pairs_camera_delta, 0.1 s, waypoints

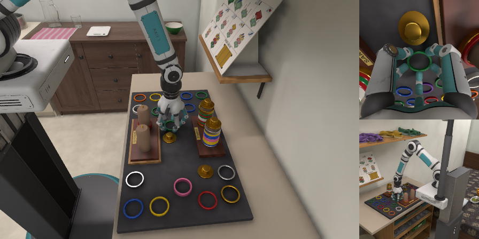R -36 19 885, -3 74 67, -42 -62 67, 55, tips 0 -35 147, 34 -11 146, 21 30 146, -21 29 146, -34 -11 147. Base. Camera 1464, 3 -74 -67

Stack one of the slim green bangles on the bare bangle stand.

position x=-1 y=-18 z=-16 grip=-15 thumb thumb_x=+0 thumb_y=+3 thumb_z=-1 index index_x=-3 index_y=+1 index_z=-1 middle middle_x=-2 middle_y=-4 middle_z=-1 ring ring_x=+2 ring_y=-2 ring_z=-1 little little_x=+3 little_y=+1 little_z=-1 | base forward=+0 left=+0 turn_left=+0.0
